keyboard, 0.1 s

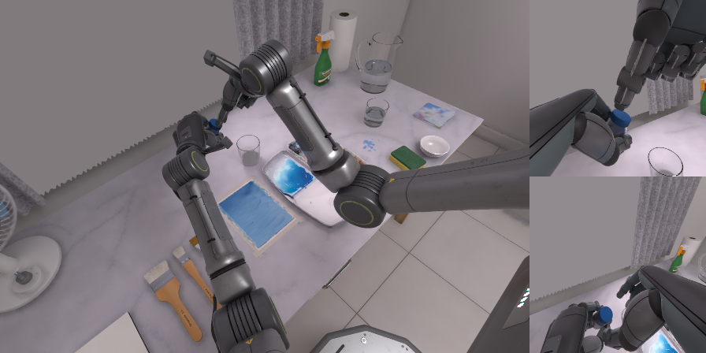R -135 447 583, -53 85 1, 8 4 100, 43, tips 18 15 148, 18 98 150, 7 52 92, -12 48 78, -26 47 71. L -180 539 603, 24 74 63, 48 47 -74, 0, tips 29 -40 145, 21 -61 144, 7 -55 71, -12 -52 66, -26 -50 60. Camera 728, -5 78 63, 100 6 0

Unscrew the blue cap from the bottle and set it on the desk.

R> z47 thumb 0 -8 -1 index 2 5 -1 middle 0 27 16
